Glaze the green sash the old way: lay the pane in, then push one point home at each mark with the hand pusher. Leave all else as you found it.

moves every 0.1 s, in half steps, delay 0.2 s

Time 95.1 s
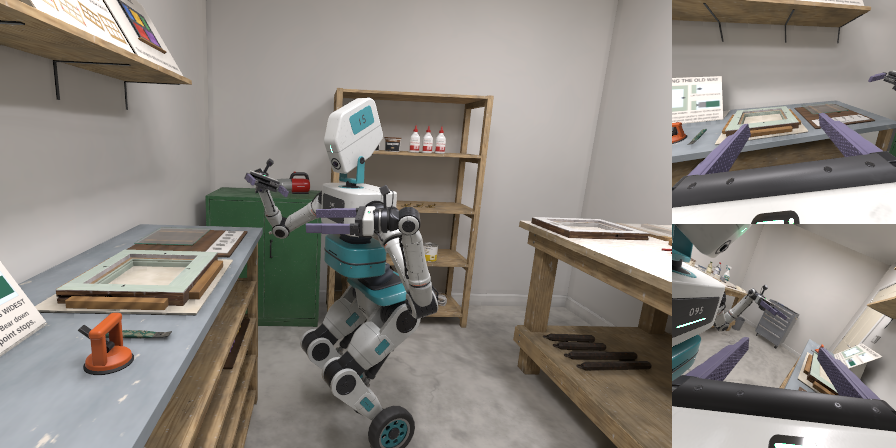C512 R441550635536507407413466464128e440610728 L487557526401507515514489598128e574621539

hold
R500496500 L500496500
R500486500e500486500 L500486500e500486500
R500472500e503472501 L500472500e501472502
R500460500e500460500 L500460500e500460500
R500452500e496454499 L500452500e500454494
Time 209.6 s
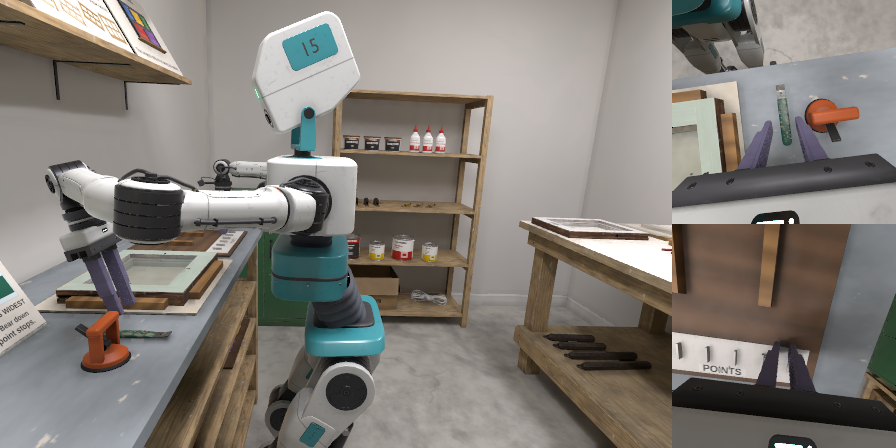C512 R391599647500600501495499600016e467533642 L400588435529596502506500400042e438527386

R499502509
R499502509
R501502508
R501502510
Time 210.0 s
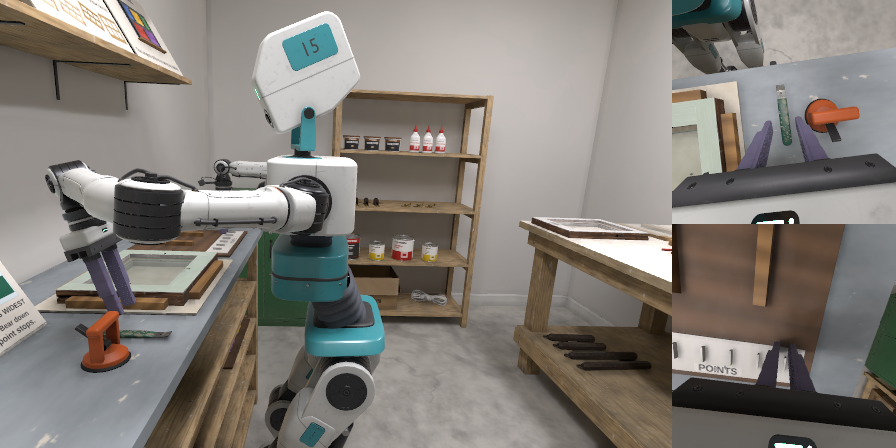C512 R391599649500600501495499600016e466533642 L400588435529596502506500400042e438527386

R499502511
R499502509
R498502507
R499502511
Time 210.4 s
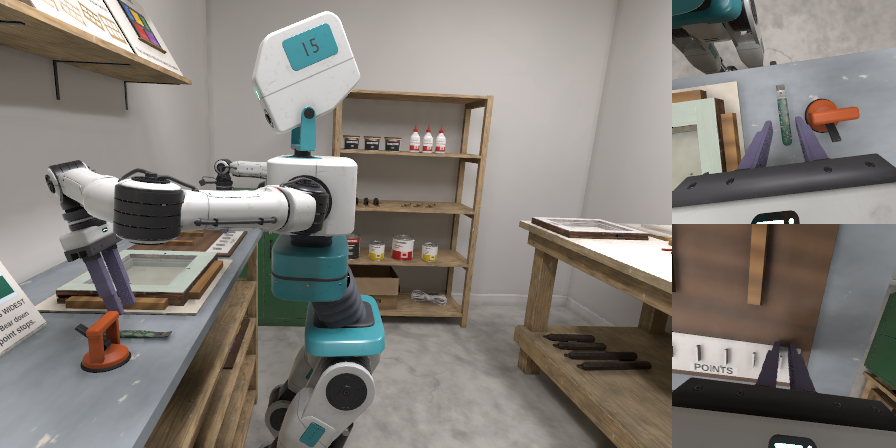C512 R391599651500600501495499600016e466533642 L400588435529596502506500400042e438527386

R499502511
R499502511
R499502509
R499502509
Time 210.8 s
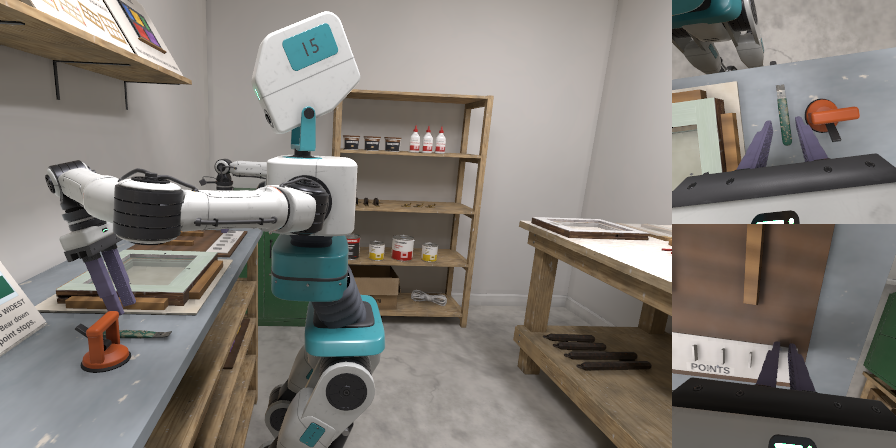C512 R391599653500600501495499600016e466533642 L400588435529596502506500400042e438527386

R499502509
R499502509
R499502509
R501502508
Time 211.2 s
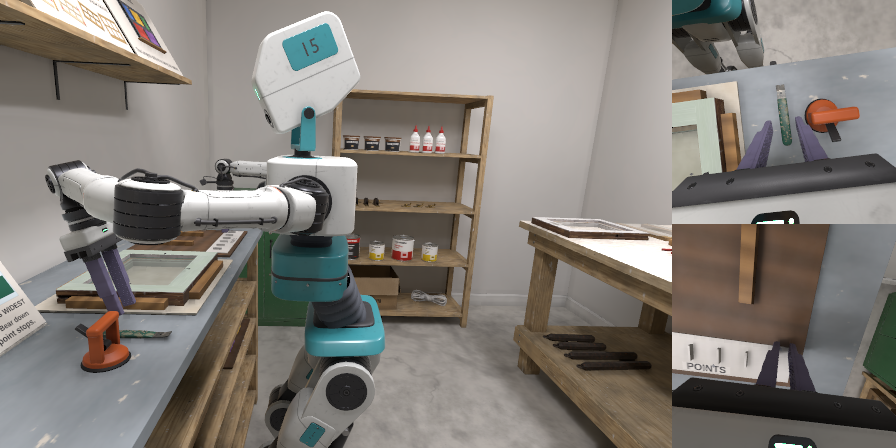C512 R391599655500600501495499600016e465533642 L400588435529596502506500400042e438527386

hold
hold
R499502496
R499502492
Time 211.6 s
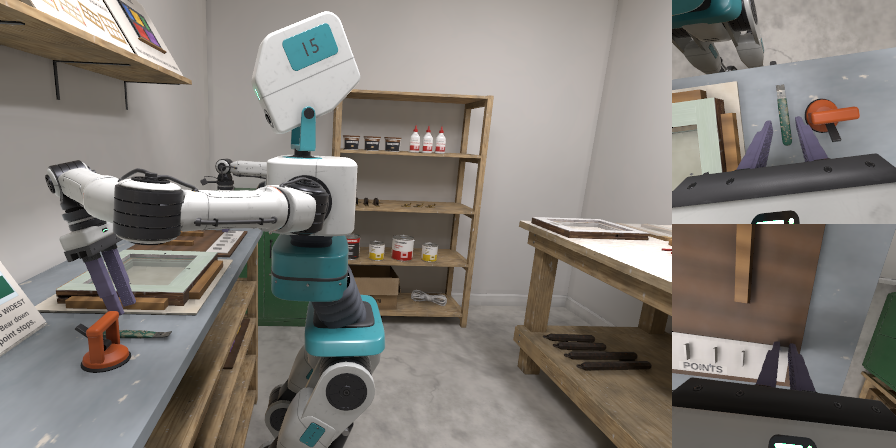C512 R391599656500600501495499600016e465533642 L400588435529596502506500400042e438527386

hold
hold
hold
hold
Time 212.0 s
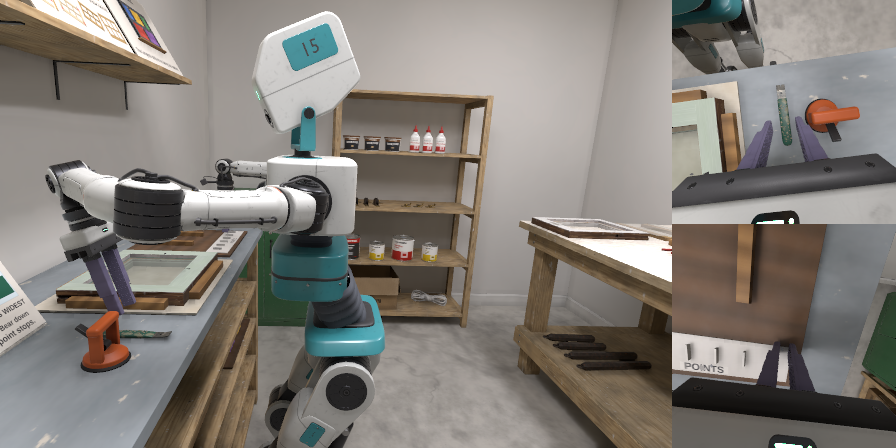C512 R391599655500600502495498600015e465533642 L400588435529596502506500400042e438527386

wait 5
R501502502
R499502504
R500502506
R500502506
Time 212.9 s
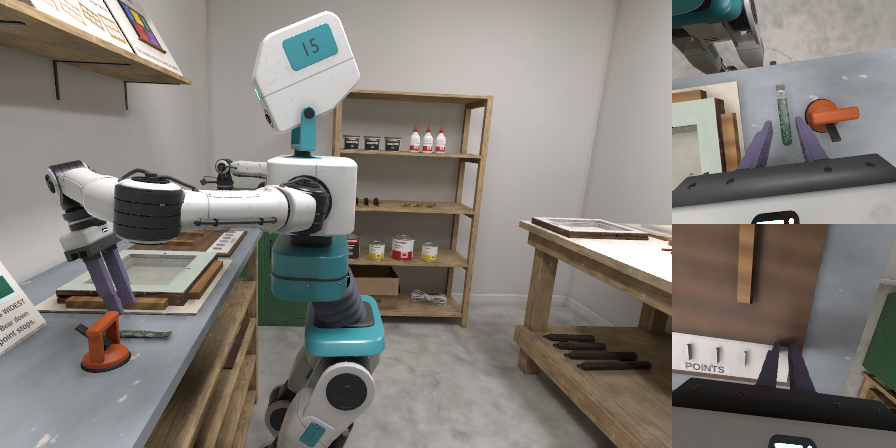C512 R391599655500600501495499600016e465533642 L400588435529596502506500400042e438527386

R498502507500496500500
R498502507500490500500
R498502507502486499500
R500502506502482499500
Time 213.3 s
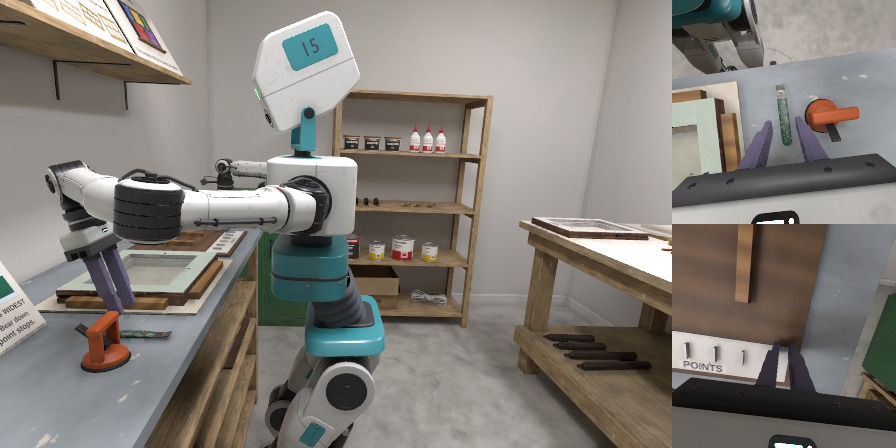C512 R391599656500600501491499600016e465533642 L400588435529596502506500400042e438527386

R497502505501480502500
R497502505501480502500
R498502507500480500500
R498502507500482500500
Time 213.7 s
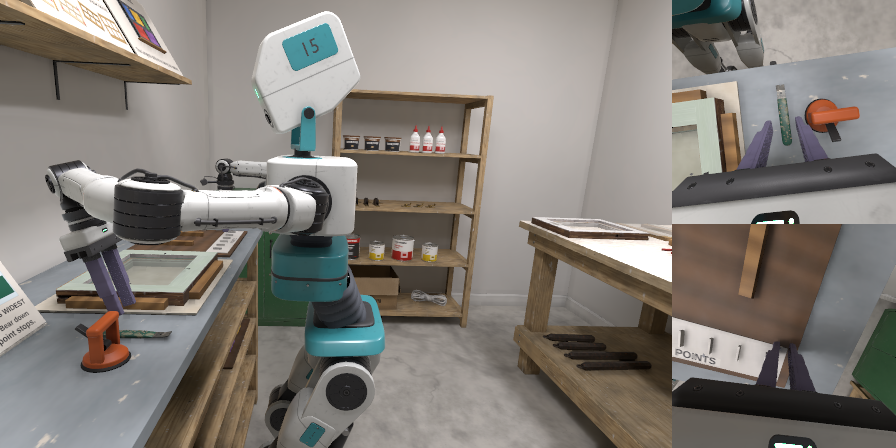C512 R390599657499600501477499597016e465533642 L400588435529596502506500400042e438527386

R498502507500488500500
R499502504500492500500
R499502504
R499502504500498500500
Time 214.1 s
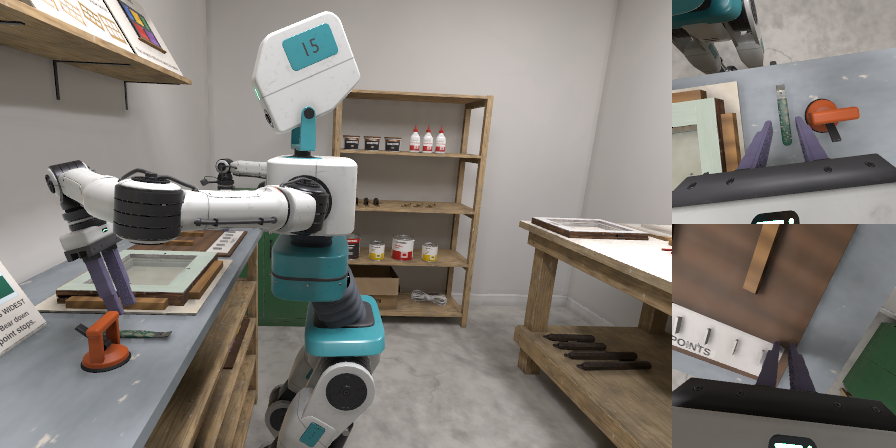C512 R390599658499600501467499594016e464533641 L400588435529596502506500400042e438527386

R499502504
hold
hold
hold
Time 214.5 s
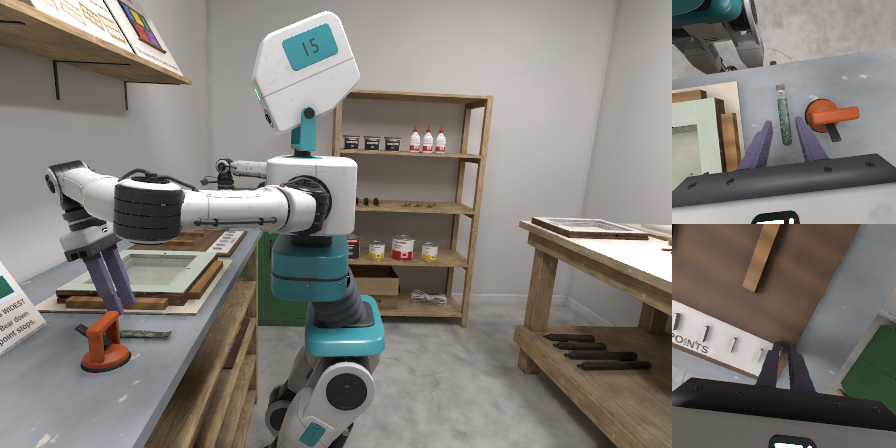C512 R390599659499600501466499594016e464533641 L400588435529596502506500400042e438527386

hold
hold
hold
hold
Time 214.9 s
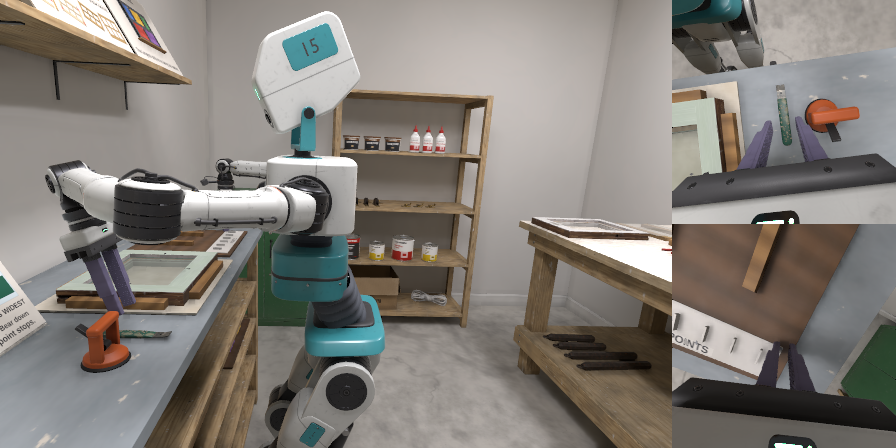C512 R390599659499600501466499594016e464533641 L400588435529596502506500400042e438527386

R498502501
hold
R499502503
R499502503
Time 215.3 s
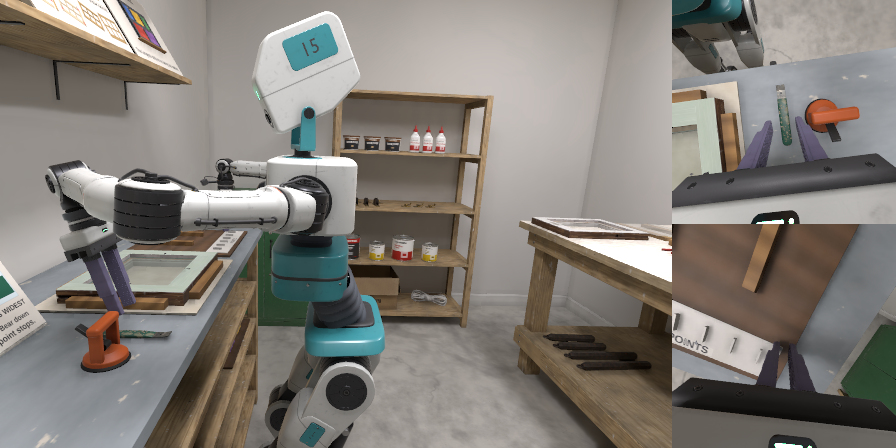C512 R390599659499600501466499594016e463533641 L400588435529596502506500400042e438527386

hold
R498502501
hold
hold
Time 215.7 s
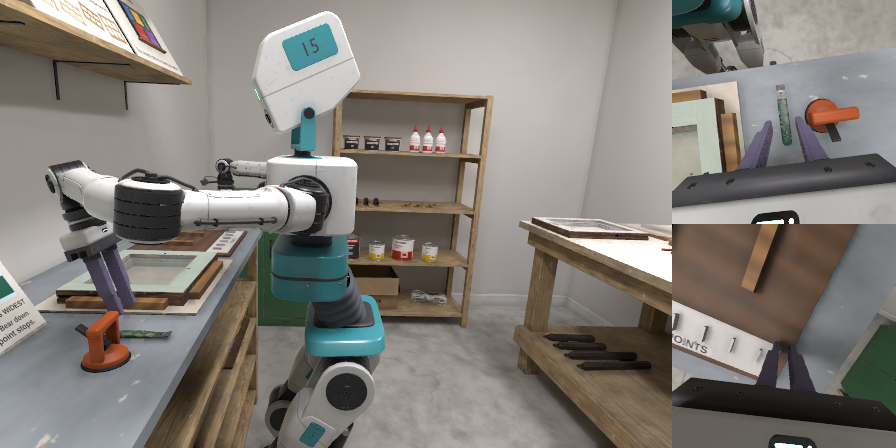C512 R390599659499600501466499594016e463533641 L400588435529596502506500400042e438527386

hold
R499502498
R501502496
R501500496
R501496496
R501490497
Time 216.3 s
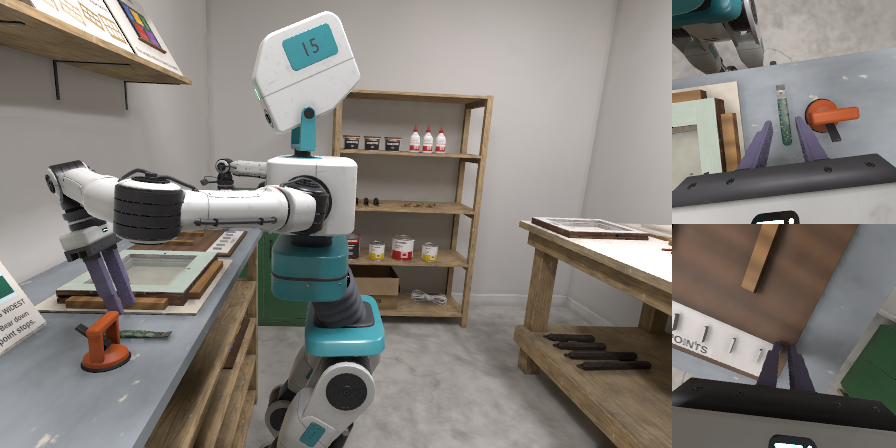C512 R390599659499600501466499594015e464533641 L400588435529596501506500400042e438527386

R500486500500498500500
R499490503500486500500
R499496503500472500500
R498500501500458500500
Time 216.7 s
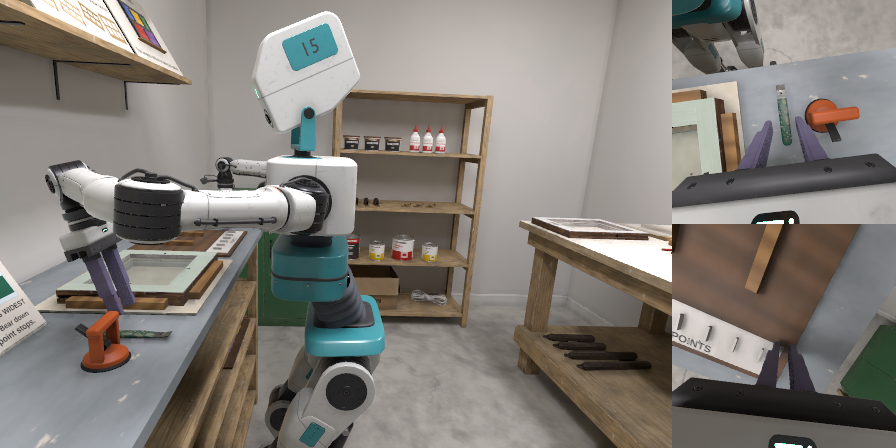C512 R390597659499600501464499593016e464533641 L400588435529596502506500400042e438527386

R496500501500446500500
R497500503500442500500
R497500503502442499500
R497500503502442499500
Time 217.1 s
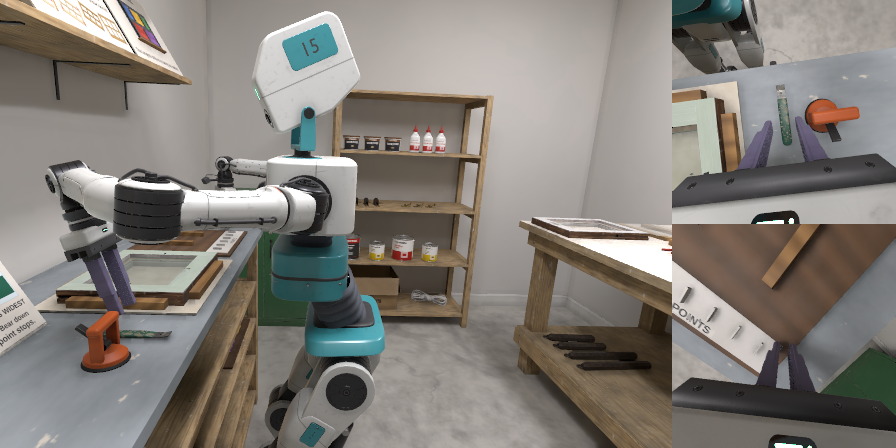C512 R389597659499600500434499575016e463533641 L400588435529596502506500400042e438527386

R497500503500442500500
R497502503500442500500e495494497
R496500501500442500500
R496500501500442500500
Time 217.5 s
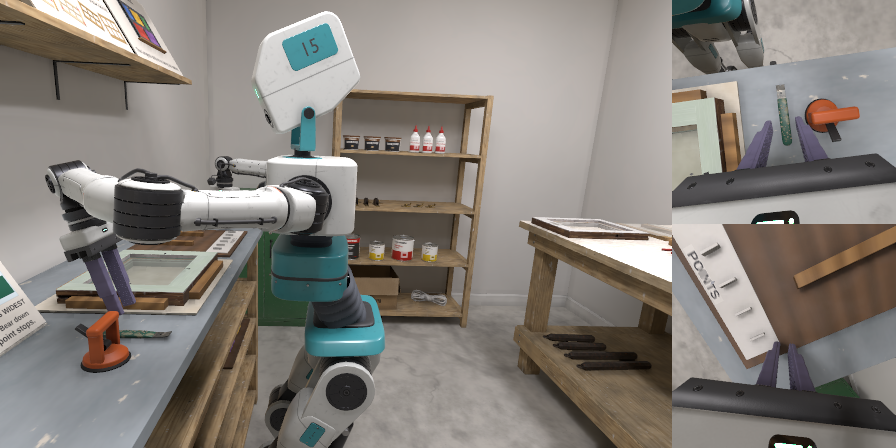C512 R389597660499600500408499539016e462533641 L400588435529596502506500400042e438526386

R499500503500442500500
R499500503500440500500
R497500503501440497500
R497500503501442497500
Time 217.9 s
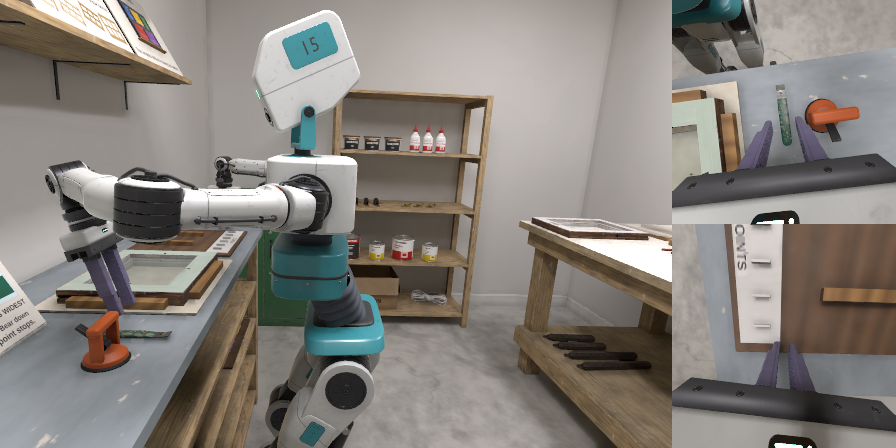C512 R388597660499600500400499495016e461533641 L400588435529596501506500400042e438526386

R497500503500442500500
R497500503500442500500
R497500503500444500500
R499500503500454500500
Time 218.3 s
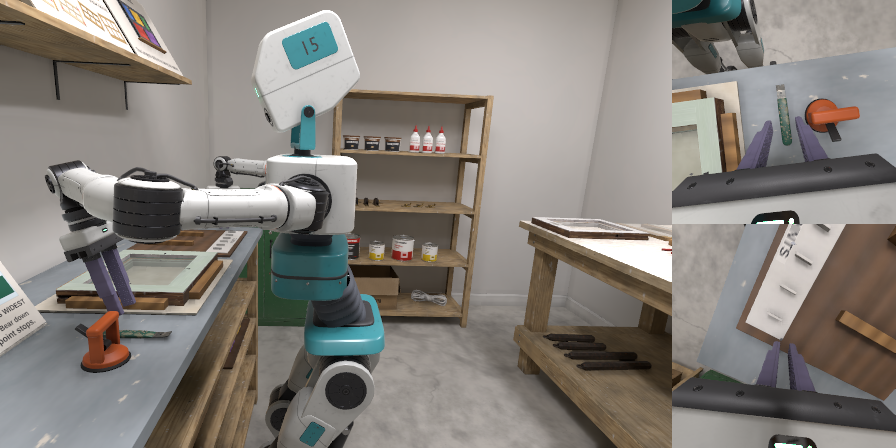C512 R387597661499600500413499451016e460533640 L400588435529596501506500400042e438526386

R499500503500466500500
R498500501500480500500
R500500500
hold
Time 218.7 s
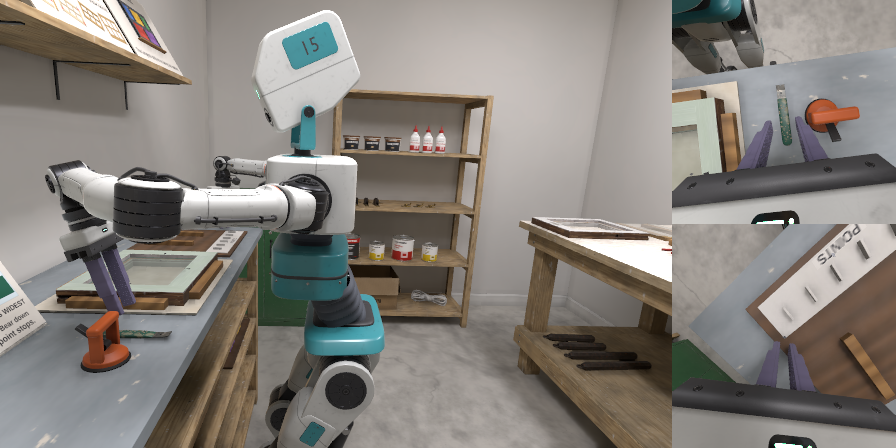C512 R387597661500600499432499426016e459533640 L400588435529596501506500400042e438526386

hold
hold
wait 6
R503504497500504500500
R506506494502508499500
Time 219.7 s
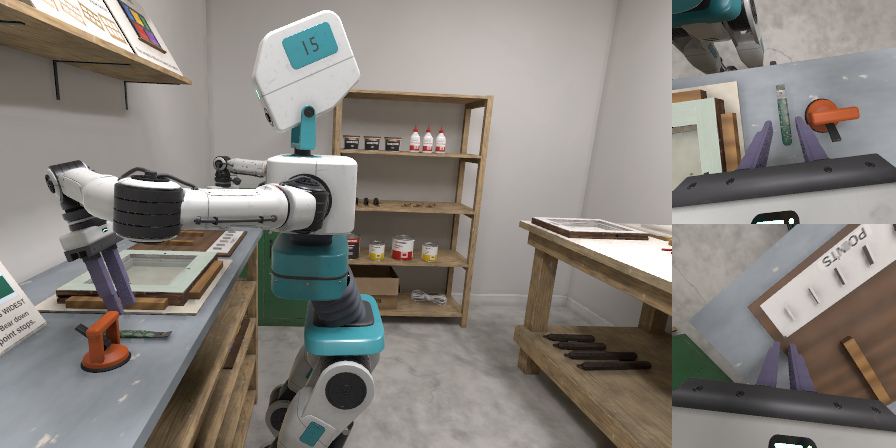C512 R387597661500600499433499426016e459533640 L400588435529596501506500400042e438526386

R509508495502508499500
R507508496500508500500
R504506494
R503506497
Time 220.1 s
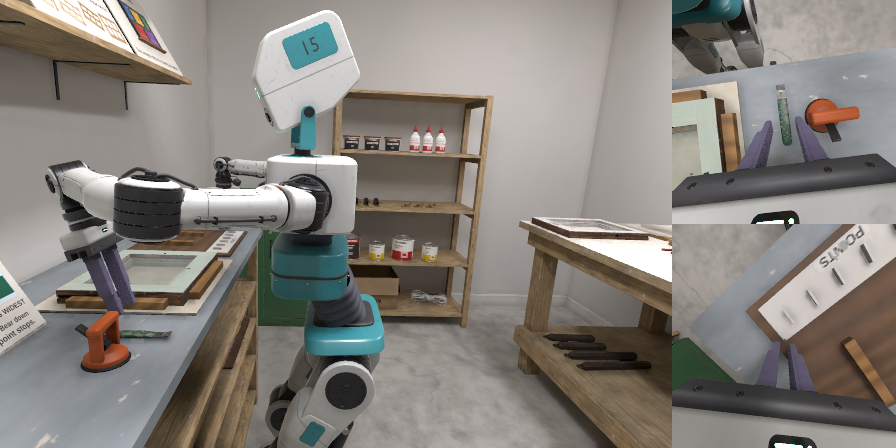C512 R388598661500600501429500429016e461533641 L400588435529596502506500400042e438526386

R502506499
hold
R500502500
R500502500500500500493
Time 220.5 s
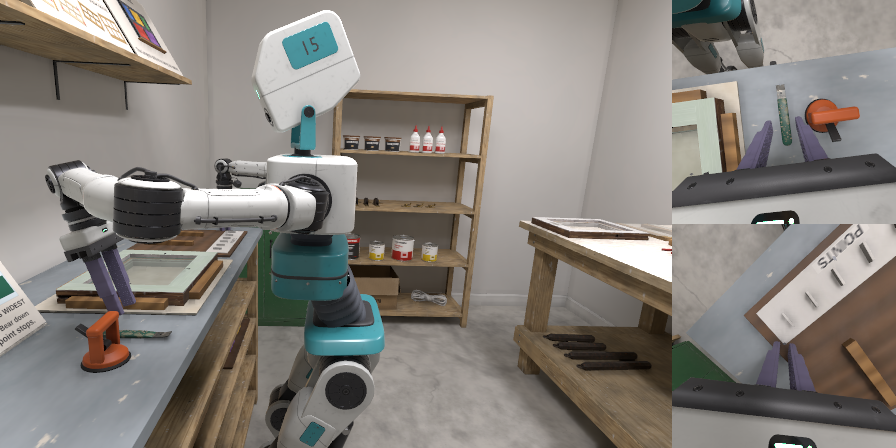C512 R389600660500600500428500430016e462534641 L400588435529596502506500400042e438526386

hold
hold
hold
hold
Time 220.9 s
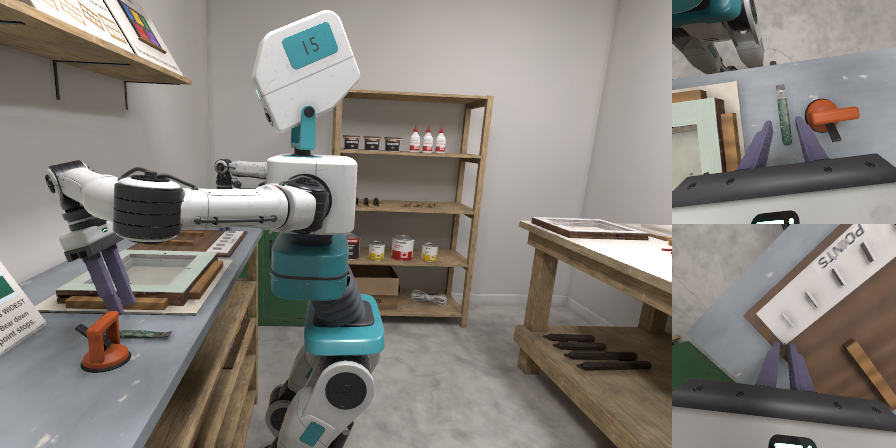C512 R389600660500600500428500430010e462534641 L400588435529596501506500400042e438526386

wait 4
R500498500
R498494501
R498490501
R500484500
R501482502
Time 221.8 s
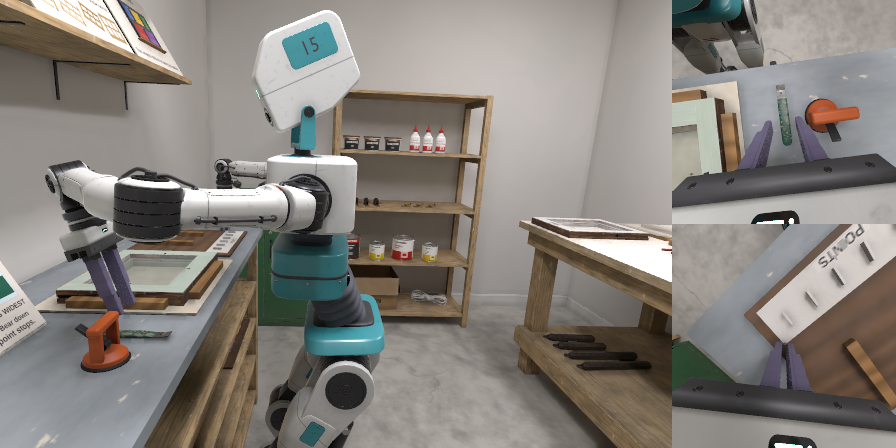C512 R389599660500600500428500430009e461534641 L400588435529596501506500400042e438526386

R500488500
hold
R500498500
hold
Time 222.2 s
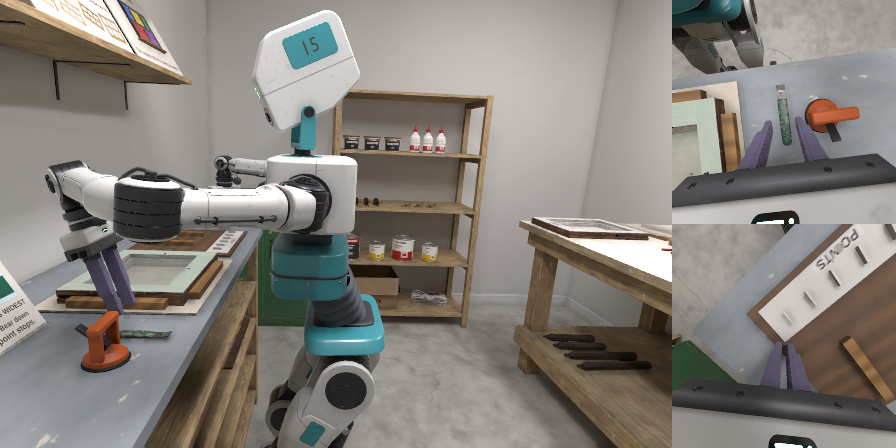C512 R389596660500600500428500430009e461533641 L400588435529596501506500400042e438526386

hold
hold
R500484500
R499466496
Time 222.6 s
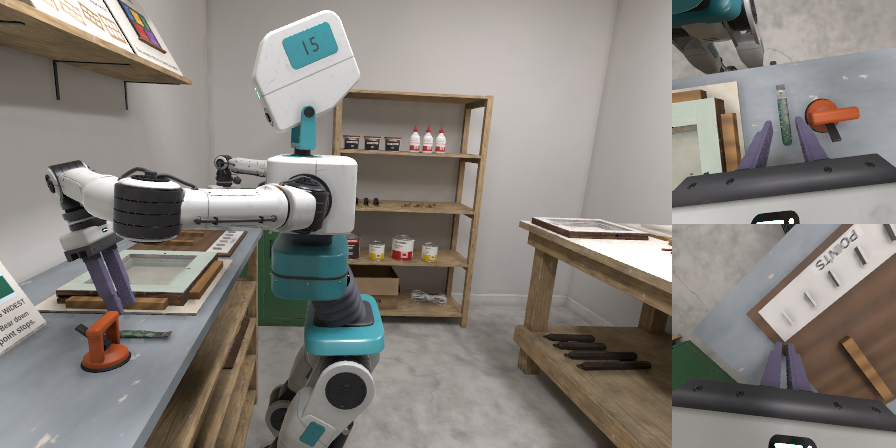C512 R389596660500600500428500430009e461533641 L400588435529596501506500400042e438526386

R500456481500502500500
R501460460500506500500
R503476432499510498500e511490503 Le502500499
R502492409499514498500
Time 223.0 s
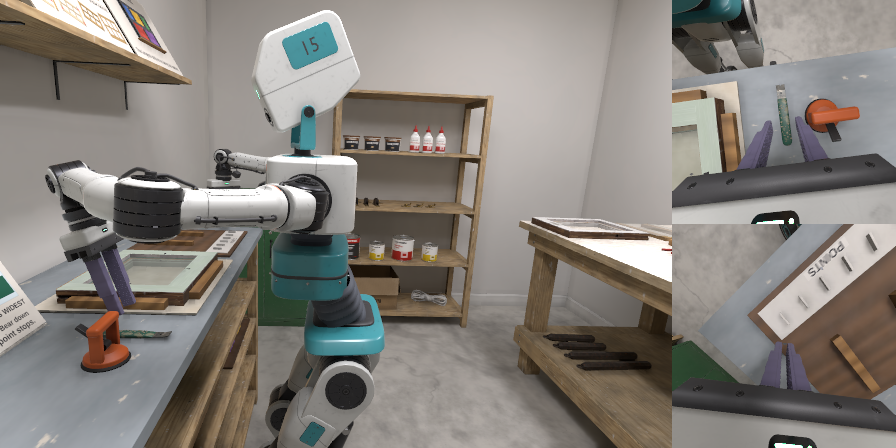C512 R389588656500600500427500432009e462532641 L400588435529596501506500400042e438526386

R503498400500514500500
R504502398500514500500
R504502398497514499500
R502500398497514499500
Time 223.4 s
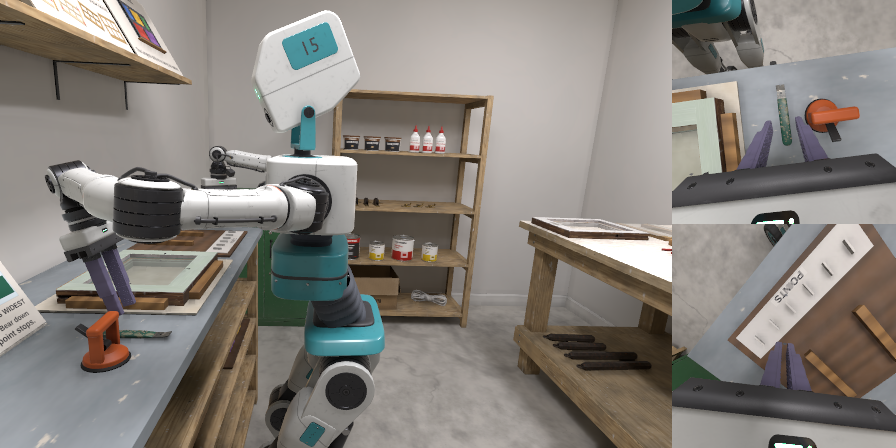C512 R390587635500600501420500440009e464531641 L400588435529596501506500400042e438526386

R502500398497514499500
R504500396497514499500
R504500396498514501500e468490487
R502500398498514501500
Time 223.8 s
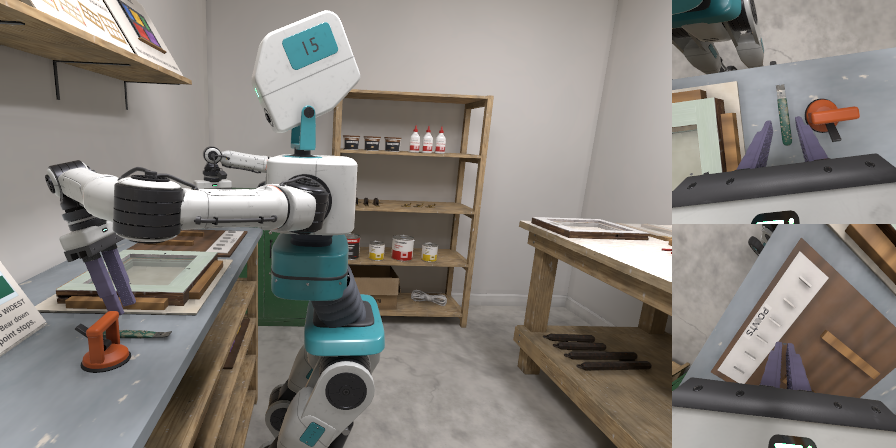C512 R390587612500600501414501449009e459531640 L400588435529596501506500400042e438526386

R503500400497514499500
R503500400497516499500
R502500398500516500500
R502500398500514500500
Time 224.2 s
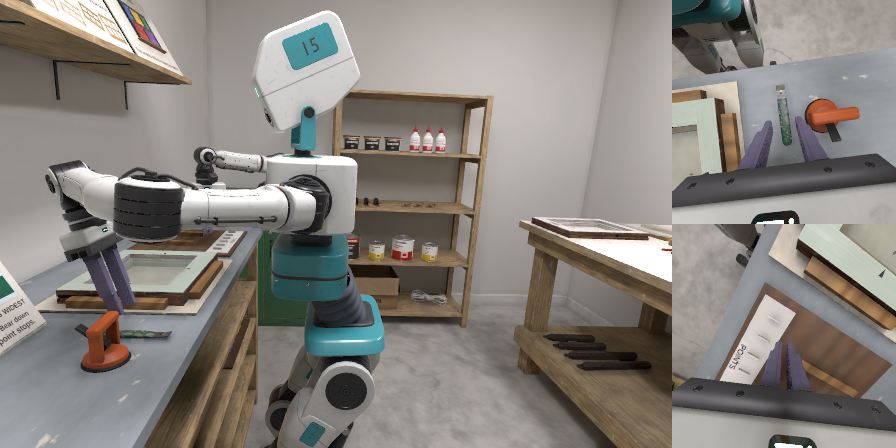C512 R391586589500600501409500459009e449529635 L400588435529596501506500400042e438526386

R502500398498514501500e443486460
R502498398498514501500
R503498400498514501500
R502500398498514501500
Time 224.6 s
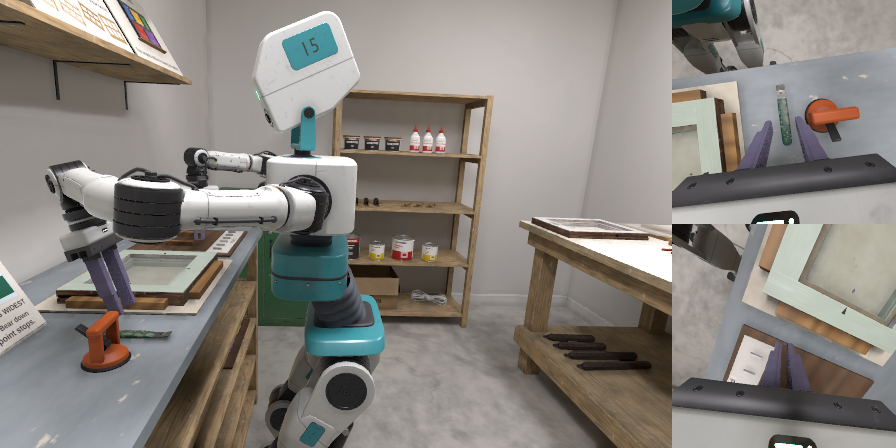C512 R392586567500600501405500470009e436527626 L400588435529596501506500400042e438526386

R502500398498514501500
R503500400497514499500
R505500399497514499500e449490426
R503500400500514500500e454486423
